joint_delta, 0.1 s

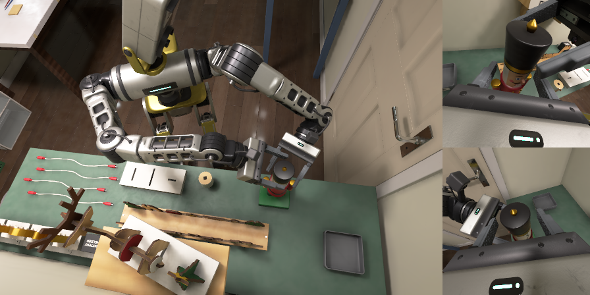R joints 102 -14 -86 60 86 -36 15, 496 306 279, 36 80 -47, 91 -41 0, 82. L joints 134 3 133 103 98 94 42, 494 318 217, 62 -69 -38, -74 -67 0, 78. Torso joints 326. Base. Camera 692 160 941, -42 0 -91, 21 97 -10

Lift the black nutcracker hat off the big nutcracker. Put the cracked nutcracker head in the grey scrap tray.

R492480502469502504483500 L496493510499511492502500
